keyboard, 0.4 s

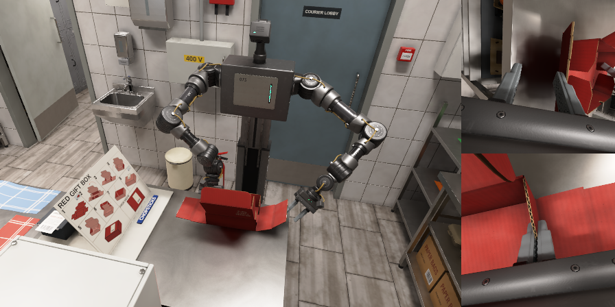R -65 1013 996, -6 83 -56, -98 7 21, 2. L 310 969 935, -65 72 -25, -75 -58 31, 47. Base. Camera 1930, 2 57 82, 100 -4 0

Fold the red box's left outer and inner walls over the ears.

R> d1 j3 x2 L> a50 r24 w9 k2 q1 l2 z26
